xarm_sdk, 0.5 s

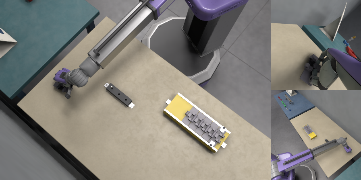R 864 128 0, 1 -1 -100, 56 -83 2, 1, tips 18 32 104, 19 63 104, 7 33 80, -8 29 72, -17 31 63. Base. Camera 802 751 1426, -16 -29 -95, -88 47 1
arm.set_servo_cartesian([863.9, 128.5, 0.2, 179.1, 0.0, 34.0])
arm.set_gripper_position(8)
arm.move_thumb(17.9, 31.7, 104.1)
arm.move_index(18.8, 62.5, 104.4)
arm.move_middle(6.8, 32.7, 79.8)
arm.move_ring(-7.9, 29.2, 71.9)
arm.move_little(-16.7, 30.6, 63.1)
base.move(0.0, 0.0, 0.0)

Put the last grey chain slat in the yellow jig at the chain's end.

arm.set_servo_cartesian([854.0, 136.5, 21.1, 179.1, -0.4, 35.9])
arm.set_gripper_position(3)
arm.move_thumb(17.7, 34.6, 102.7)
arm.move_index(19.4, 58.5, 103.0)
arm.move_middle(6.9, 32.2, 74.3)
arm.move_ring(-7.8, 28.7, 66.9)
arm.move_little(-16.4, 30.6, 59.1)
base.move(0.1, -0.2, 0.0)
